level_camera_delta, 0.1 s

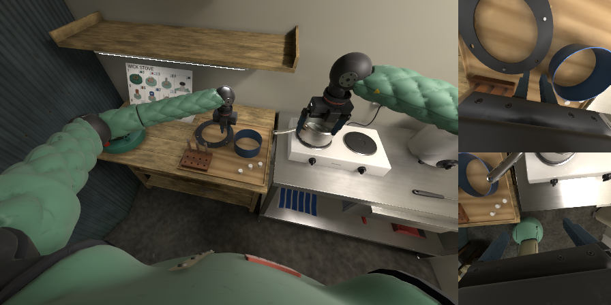R 304 433 422, 0 100 0, 100 0 -9, 110. L -20 644 624, 0 100 0, 97 0 -23, 22. Base. Camera 1556, 0 80 60, 100 0 0

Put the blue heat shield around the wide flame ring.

R500500500 L537510496500500500500 B500500500
